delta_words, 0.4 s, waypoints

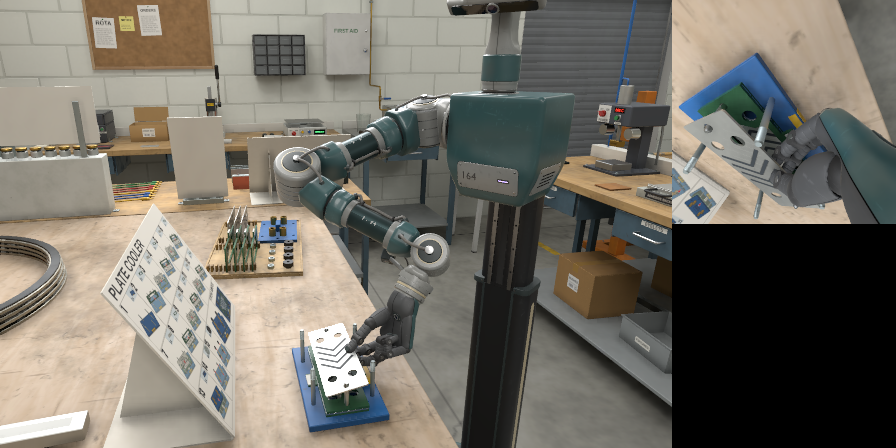R 28 481 724, -82 22 -52, 23 97 6, 0, tips 15 40 124, 24 52 125, 6 53 125, -10 43 56, -22 42 51. Base. Camera 545, 0 32 95, 100 0 0

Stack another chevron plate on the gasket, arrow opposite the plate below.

R down 5 tipaway 0t501514495i499493497m500493497r500500500l501499500 B500500500
